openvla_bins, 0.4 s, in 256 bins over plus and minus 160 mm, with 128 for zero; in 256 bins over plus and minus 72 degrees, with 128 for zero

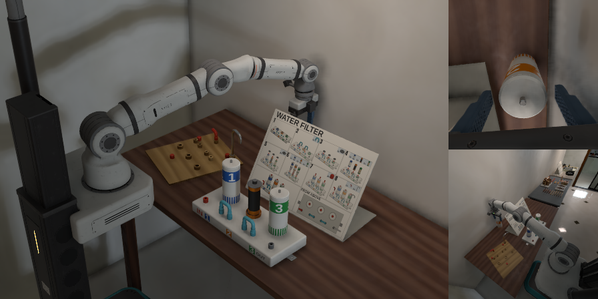R 285 -86 2417, 0 85 53, 72 -37 59, 80. Base. Camera 1375, 0 -84 -54

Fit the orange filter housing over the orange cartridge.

128 143 138 128 128 128 96 128 128 128
